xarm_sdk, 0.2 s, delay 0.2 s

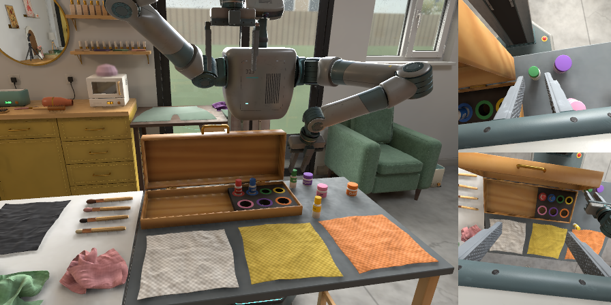R 405 -179 511, 0 0 -100, 0 100 0, 128. L 296 114 98, -43 -1 -90, -1 100 0, 40. Base. Camera 1376 -341 600, -92 15 -36, 16 99 1
right.set_servo_cartesian([405.2, -179.0, 510.9, 180.0, -0.1, 180.0])
right.set_gripper_position(850)
left.set_servo_cartesian([295.8, 114.5, 98.4, -179.8, -25.3, -179.4])
left.set_gripper_position(269)
base.move(0.0, 0.0, 0.0)

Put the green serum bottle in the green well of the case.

right.set_servo_cartesian([404.9, -178.7, 511.0, 180.0, -0.1, 180.0])
left.set_servo_cartesian([293.9, 113.9, 92.2, -179.8, -25.3, -179.4])
base.move(0.1, 0.0, 0.0)
